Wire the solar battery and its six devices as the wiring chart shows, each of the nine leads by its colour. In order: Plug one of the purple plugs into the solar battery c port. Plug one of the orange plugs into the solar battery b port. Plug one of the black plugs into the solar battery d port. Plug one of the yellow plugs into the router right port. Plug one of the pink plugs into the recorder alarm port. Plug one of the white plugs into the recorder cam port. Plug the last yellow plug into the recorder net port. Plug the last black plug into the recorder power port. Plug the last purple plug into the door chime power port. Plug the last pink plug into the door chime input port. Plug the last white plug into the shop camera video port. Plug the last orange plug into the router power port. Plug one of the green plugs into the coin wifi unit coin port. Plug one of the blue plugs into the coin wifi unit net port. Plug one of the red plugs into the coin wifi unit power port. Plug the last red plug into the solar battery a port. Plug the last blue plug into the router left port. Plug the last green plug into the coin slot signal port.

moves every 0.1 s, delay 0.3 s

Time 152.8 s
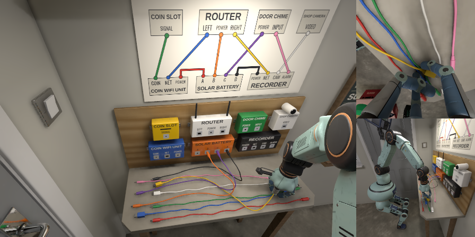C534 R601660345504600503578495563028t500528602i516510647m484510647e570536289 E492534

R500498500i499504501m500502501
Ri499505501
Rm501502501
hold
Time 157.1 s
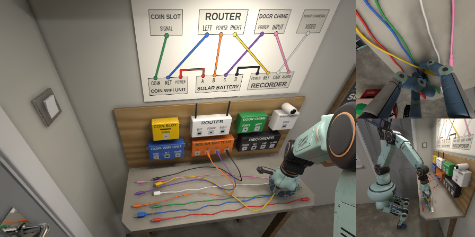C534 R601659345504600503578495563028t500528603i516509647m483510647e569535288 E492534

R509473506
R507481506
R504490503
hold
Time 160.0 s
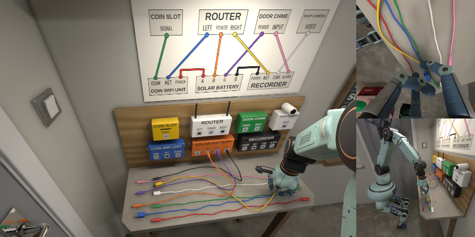C534 R594652340504600504574494568028t500528603i516509647m483510647e564528282 E492534

R500513500
R507509507
R514505512
R518502514
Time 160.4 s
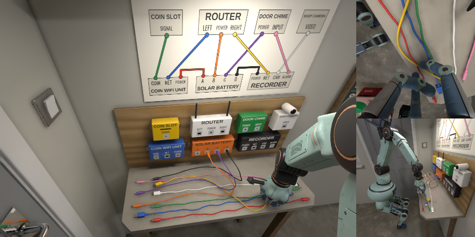C534 R587658333504600504572495570028t500528602i516509647m483510647e562528282 E492534

R519500515
R519500516
R518501516
R517501514
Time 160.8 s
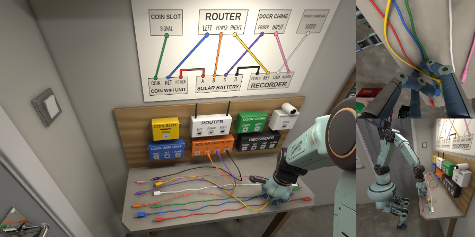C534 R592660338503600503572495569026t500528603i516509646m485507646e565531286 E492534

R514501511
R510503508
hold
R502502502
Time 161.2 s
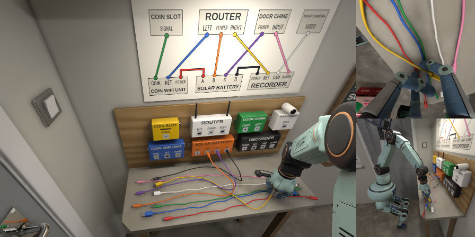C534 R599660344503600503572495569026t500528602i516508646m485508646e569535289 E492534

hold
R501502500
hold
hold
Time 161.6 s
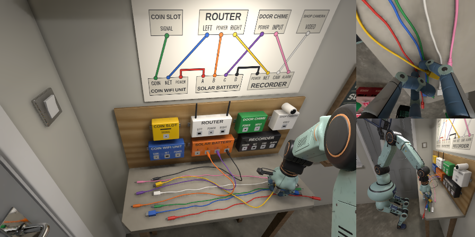C534 R602660346504600503572495569025t500528602i516507646m486506645e571537290 E492534

hold
hold
hold
hold
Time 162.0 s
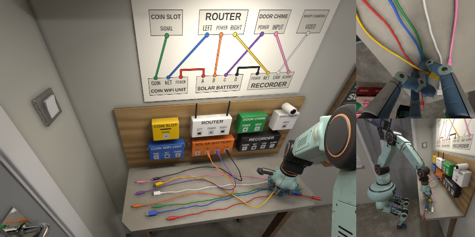C534 R602660346504600503572495569025t500528603i516507646m486506645e571537290 E492534

hold
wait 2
R502501502500498500500
R503500505500495500500
R503500506500494500500
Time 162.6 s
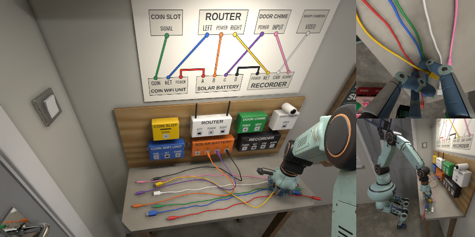C534 R602660346504600503572495569024t500528602i516507646m486506645e571537290 E492534

R503499505500494500500
R503498505500495500500
R503499505500495500500
R502500503
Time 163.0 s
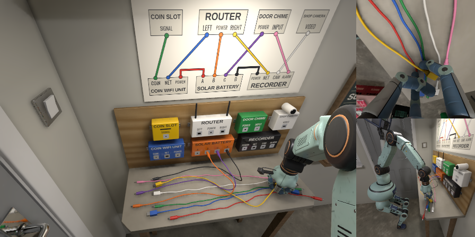C534 R603660348503600504567495574026t500528602i516508646m485507646e571537291 E492534

R501501501
hold
R500501500
hold
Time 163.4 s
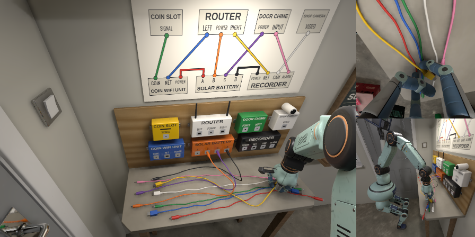C534 R604660350503600504562495578027t500528602i516508646m484509646e572538291 E492534

hold
Ri491496499m508496500
Ri489495497m511494497
Ri489494496m512494496
Ri491495496m511494495
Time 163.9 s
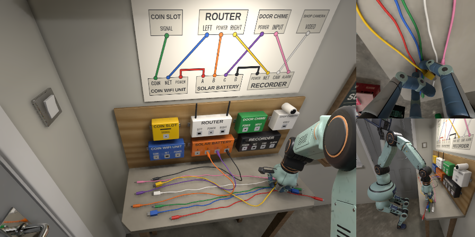C534 R604660350503600504562495578027t500528602i516508646m484509646e572538291 E492534

Ri488494494m513494493
Ri487496494m514494492
Ri485498493m516496490
Ri483500491m518499490
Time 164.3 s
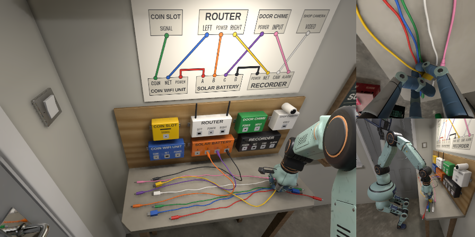C534 R604660350503600504563495578014t500528603i508503644m492503645e572538291 E492534

Rt500500498i481502490m520501490
Rt500499497i480502489m520502489
hold
hold
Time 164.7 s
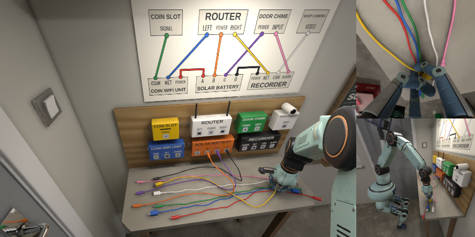C534 R604660350503600504563495578012t500528603i506500644m492501644e572538291 E492534

R500498500
R500496500
hold
hold
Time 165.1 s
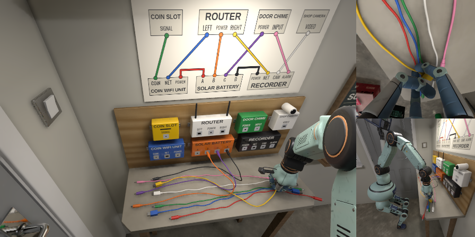C534 R604660350503600504563495578012t500527600i506503644m492504645e572538291 E492534

hold
Rt500501502i507504500m493504500
Rt500500499
Ri507504500m493504500
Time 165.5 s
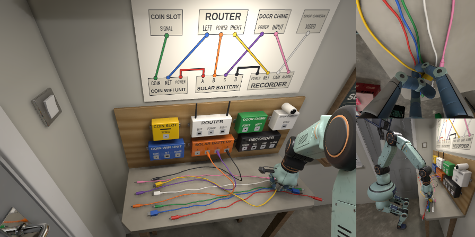C534 R604659350503600504563495578012t500527600i506504644m492504645e572538291 E492534

Rt500500499i509505501m492504500
Ri506503502m495503501
Rt500500501m498501502
Rt500500501i501500502
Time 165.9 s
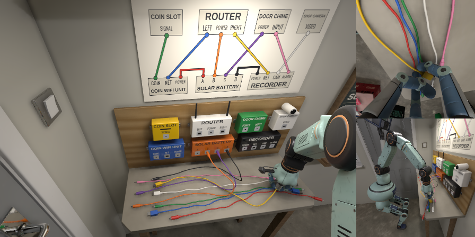C534 R604659350503600504563495578021t500527599i511507644m487508644e572538291 E492534

Rt500500502m501499501
Ri499499501
Rt500501502
Rm501500500
hold
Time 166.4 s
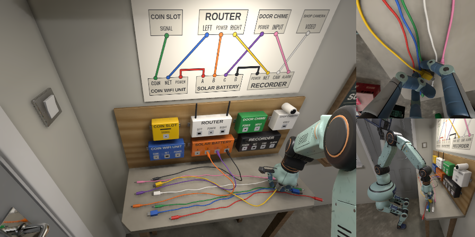C534 R604659350503600504563495578029t500528601i517510647m483510646e572538291 E492534

R500498500
R500492500
R500484500
R502474500500504500500
R504469500500508500500
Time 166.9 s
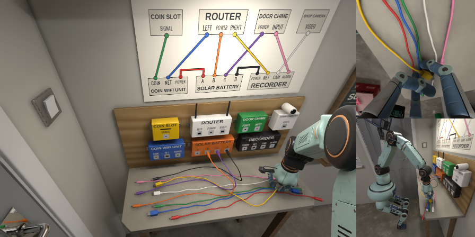C534 R604658350503600504563495578028t500529602i517509647m483510646e571538291 E492534

R505472500500508500500
R504480500500507500500
R502490500
hold
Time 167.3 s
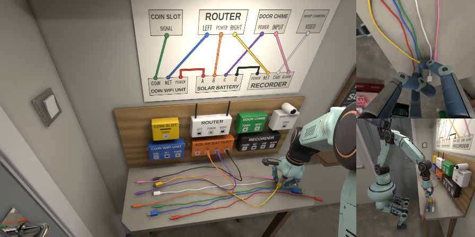C534 R605647350504600504568495573028t500529602i517509647m484510646e570533287 E492534

hold
hold
R500502500502500503500
R501505499504500506500
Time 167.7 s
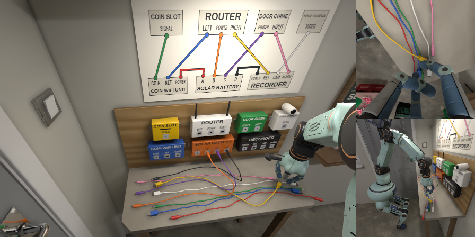C534 R606643350504600504571495570028t500529602i517509647m484510646e569531284 E492534

R503507498505500508500
R503508498506501509500
R503509498507501509500
R503509497507500509500
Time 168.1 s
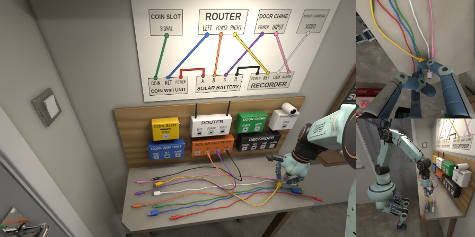C534 R606644350498600507572496570028t500529602i517509647m484510646e570532284 E492534

R503509497507500510500
R503508498507500510500
R503508498507500510500
R503509498506500510500
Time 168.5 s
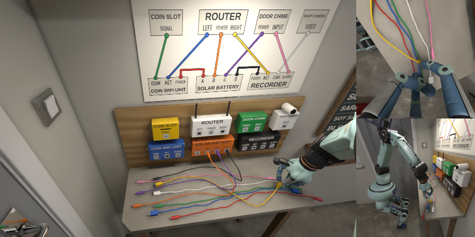C534 R607648349484597517572500569028t500529603i516509647m484510646e575533284 E492534

R502508498506500508500
R502506498505501506500
R501503499503501504500
hold
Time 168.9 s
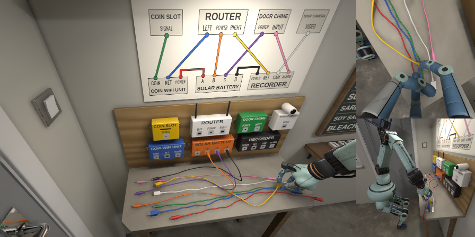C534 R607652348470592526572504569028t500529602i516509647m484510646e582536285 E492534

hold
hold
R497506502
R494512504500499500500
R494512504
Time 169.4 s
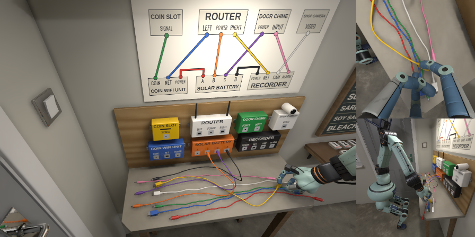C534 R608653348466589530573505569028t500529602i516509647m484510646e584537285 E492534

R496509503
R498506501
hold
R500500500
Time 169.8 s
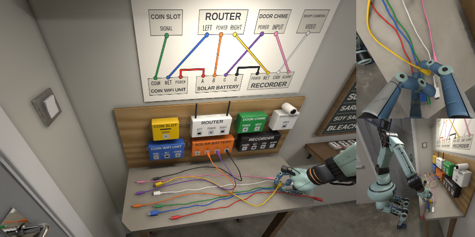C534 R606657349466589529572505569028t500529602i516509647m484510646e585539286 E492534

hold
hold
hold
Ri489494496m510494497
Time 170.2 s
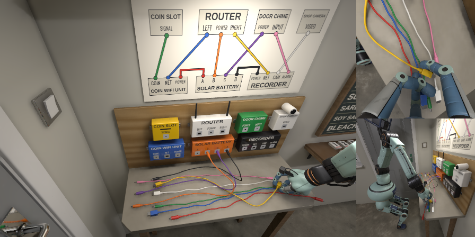C534 R605658350466589529572505569028t500529602i516509647m484510646e585540287 E492534

hold
Ri489494496m510494497
Ri491495497m509495497
Ri492496497m509495497
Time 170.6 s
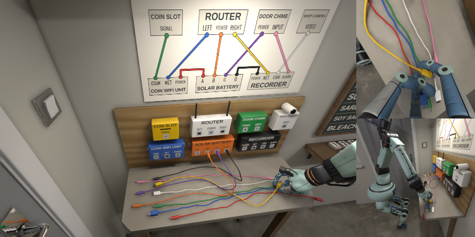C534 R605658350466589529572505569025t500529603i514508646m486508646e585540287 E492534

Ri489495495m512495495
Rt500499498i486496493m514496493
Rt500499497i484497491m517497490
Ri482499490m518499490
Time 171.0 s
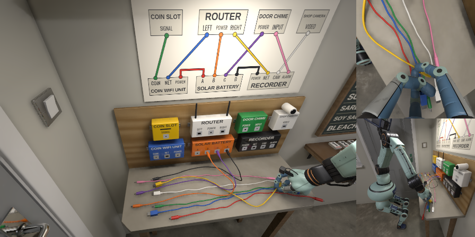C534 R605658350466589529572505569012t500529603i507502644m493502644e585540287 E492534

Ri481501489m519501489
Ri480502489m520502489
hold
hold
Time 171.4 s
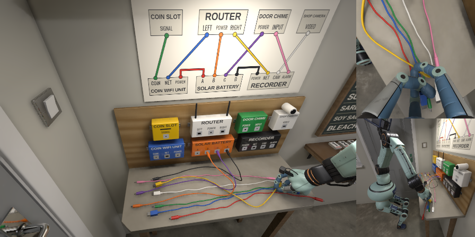C534 R605658350466589529572505569011t500528600i506500645m494501645e585540287 E492534

R500496501497501499500
R499492501495503498500
R499489501494504497500
R499489501494504497500
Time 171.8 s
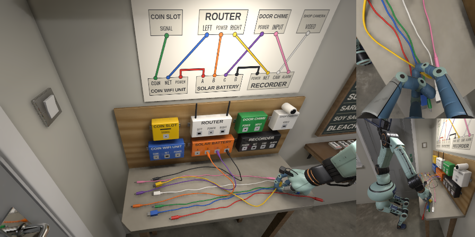C534 R605658350466589529572505569012t500528599i506504645m494504645e585540287 E492534

R499489501494503497500
R499491500493504497500
R501494498492505496500
R501498497492505495500
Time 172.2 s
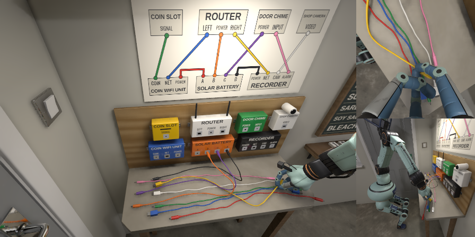C534 R605654350471593523576507565012t500528600i506504645m494504645e582538286 E492534

R501500496492505494500
R501500496492505494500
R501501496492506494500t500500502i491494493m509494493
R502501496491506494500t500501503i488493491m511492491
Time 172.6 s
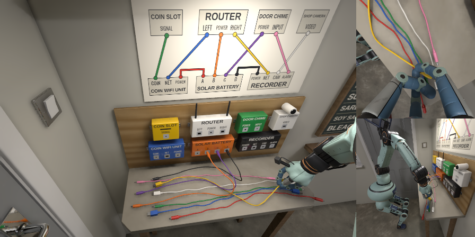C534 R606651349478596515581510558012t500528599i506504645m494504645e579536286 E492534

R502500497491506495500t500500502i486492490m513491490
R501501497491505495500t500500499i484496490m515494490
R502501496491505495500t500499498i482500490m517498490
R502501496491506496500i481502489m519502489
